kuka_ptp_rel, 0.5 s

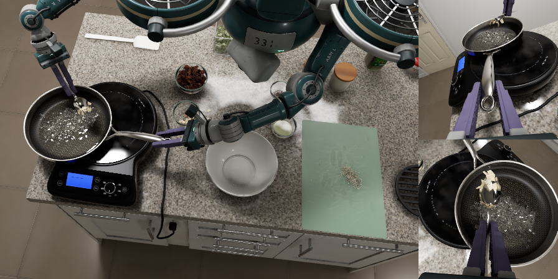R joints 69 98 -100 49 -35 73 -107, 209 -553 167, 40 31 -86, 67 -74 5, 6. L joints 57 -15 -78 47 -83 35 -67, 332 -268 157, 1 -86 -51, -97 11 -20, 26. Torso joints 724. Camera 790 -113 1159, -43 -1 -90, -11 99 4

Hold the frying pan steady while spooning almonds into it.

R: PTP_REL {A1 0.52, A2 -6.07, A3 13.09, A4 -5.18, A5 -27.65, A6 4.00, A7 10.49}
R: GRIP(0.1)
L: GRIP(0.0)
